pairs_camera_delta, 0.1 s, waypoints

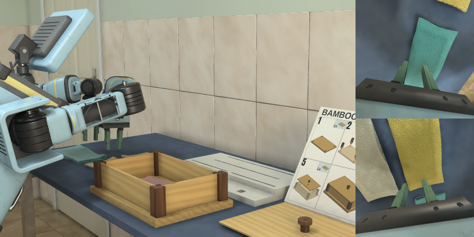R -243 106 1971, -5 99 11, -81 3 -58, 37. L -356 79 2135, -4 99 12, -81 4 -58, 36. Base. Camera 503, -2 -99 -17

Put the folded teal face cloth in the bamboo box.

R: position x=+0 y=+0 z=-1 rotation rx=+0.3 ry=+0.0 rz=-0.1 | L: position x=+0 y=-1 z=+0 rotation rx=+0.2 ry=+0.0 rz=+0.1 | base forward=+0 left=+60 turn_left=+0.1
